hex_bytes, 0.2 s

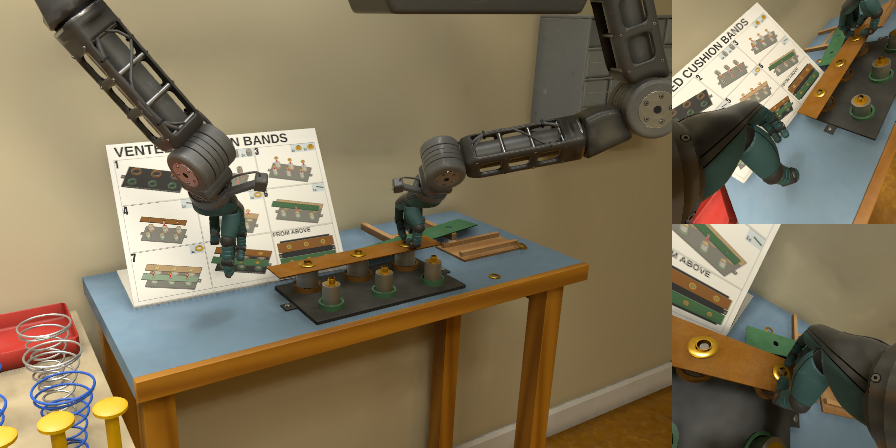R 144 444 1230, -1 100 4, -26 -4 96, 9, tips 17 30 106, 18 64 107, 6 43 73, -10 40 66. L -169 391 1001, 1 100 0, 0 0 -100, 51, tips 15 -14 125, 24 -80 125, 7 -80 125, -10 -40 66. Base. Camera 500, 0 31 95, 100 0 0

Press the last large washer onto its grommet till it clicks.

8017FE780800800800DDF8027F47FE800800800800800800800800800800800800800800800781800800800800800800800800800800800800800800800
